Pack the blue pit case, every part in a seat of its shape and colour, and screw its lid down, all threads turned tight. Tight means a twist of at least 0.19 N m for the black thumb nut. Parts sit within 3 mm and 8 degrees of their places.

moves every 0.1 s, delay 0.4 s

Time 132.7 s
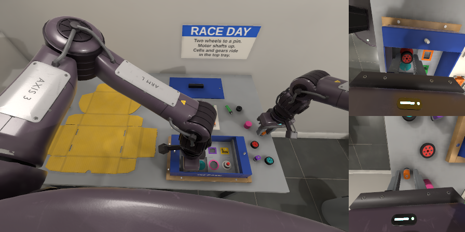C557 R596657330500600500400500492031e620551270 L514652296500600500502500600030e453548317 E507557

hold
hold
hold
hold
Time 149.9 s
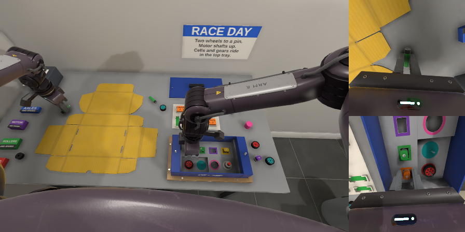C557 R515657311500600500497500400023e579552303 L369660363500600500413500550013e393558298 E507557

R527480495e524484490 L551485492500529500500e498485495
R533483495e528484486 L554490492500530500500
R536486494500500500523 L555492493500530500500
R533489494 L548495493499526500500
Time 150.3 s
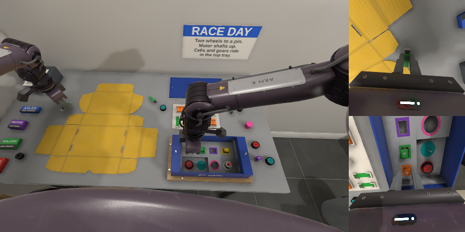C557 R518650311500600500497500400023e584547301 L381650362500600500431500572014e387550293 E507557

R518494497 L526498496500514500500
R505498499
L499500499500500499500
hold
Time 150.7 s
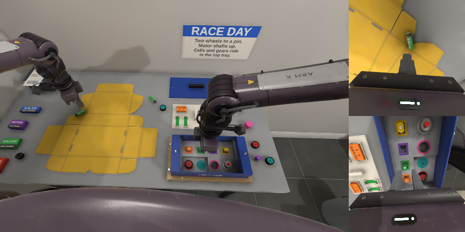C557 R533638307500600500496500400023e599535291 L404641357500600500465500594000e389540292 E507557

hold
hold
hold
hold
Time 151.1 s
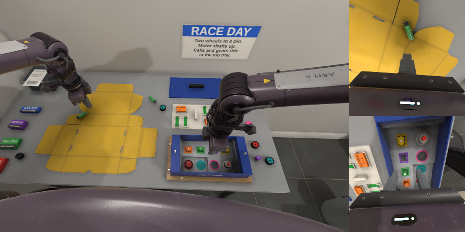C557 R534641307500600500498500400046e598540292 L405646356500600500470500595000e388545290 E507557

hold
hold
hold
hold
